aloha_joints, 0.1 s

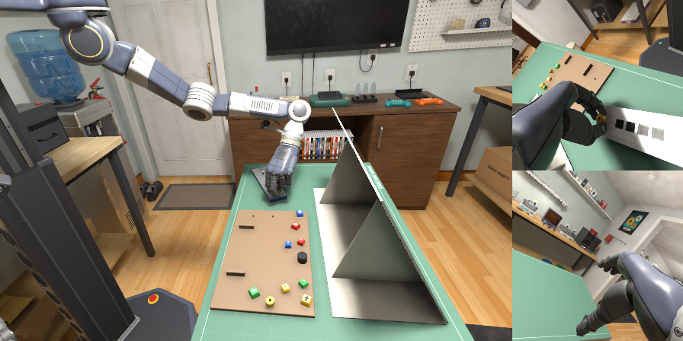R joints 59 96 -135 128 -23 -74 127, 485 -236 250, 64 -5 -77, 76 -5 64, 96, tips 15 -12 123, 21 106 124, 4 106 125, -13 107 122, -28 104 102. L joints 47 54 -52 36 73 -96 -117, 489 361 33, 0 0 -100, 13 99 0, 9, tips 15 -36 124, 25 -60 125, 6 -60 125, -10 -42 56, -22 -42 51. Torso joints 690. Base. Camera 734 -235 471, -40 77 -49, 90 43 -7
[0.812, 0.936, -0.906, 0.629, 1.281, -1.677, -2.045, 0.10, 0.015, -0.036, 0.124, 0.025, -0.060, 0.125, 0.006, -0.060, 0.125, -0.010, -0.042, 0.056, -0.022, -0.042, 0.051, 1.038, 1.677, -2.363, 2.234, -0.400, -1.290, 2.214, 1.00, 0.015, -0.012, 0.123, 0.021, 0.106, 0.124, 0.004, 0.106, 0.125, -0.013, 0.107, 0.122, -0.028, 0.104, 0.102, 0.690, 0.000, 0.000, 0.000]

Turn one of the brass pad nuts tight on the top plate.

[0.893, 0.884, -0.915, 0.745, 1.289, -1.618, -1.883, 0.15, 0.015, -0.033, 0.123, 0.025, -0.063, 0.125, 0.006, -0.063, 0.125, -0.010, -0.041, 0.056, -0.021, -0.041, 0.051, 1.039, 1.680, -2.362, 2.237, -0.399, -1.292, 2.213, 1.00, 0.015, -0.012, 0.123, 0.021, 0.106, 0.124, 0.004, 0.106, 0.125, -0.013, 0.107, 0.122, -0.028, 0.104, 0.102, 0.689, 0.000, 0.000, 0.000]
